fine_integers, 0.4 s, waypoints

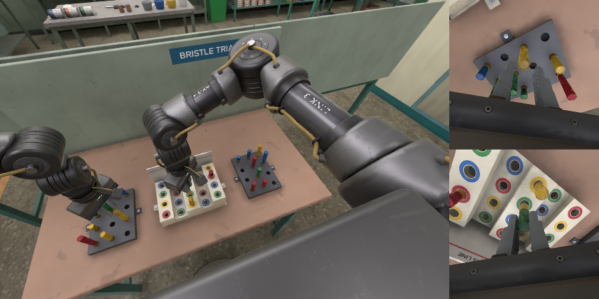R 428 4 127, 0 0 -100, -74 67 0, 16. L 431 244 129, 0 0 -100, -77 64 0, 27. Base. Camera 121 -25 688, 58 -21 -79, -34 -94 0
42832,369,12704,12784,-28687,33,1553,43078,24354,12915,13310,-28416,10,2744,0,0,0

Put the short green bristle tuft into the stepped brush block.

42623,312,11721,12781,-28684,27,0,43144,24359,11660,13310,-28418,23,2744,7,0,-1
